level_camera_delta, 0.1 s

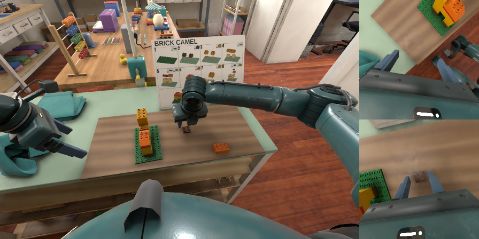R 28 435 398, -6 95 30, 97 -1 23, 47. L -291 336 241, 24 94 24, 70 0 -71, 100. Base. Camera 1206, 0 72 69, 100 0 0

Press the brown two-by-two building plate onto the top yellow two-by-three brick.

R499522500499500501500 L500500500500500500500 B500500500
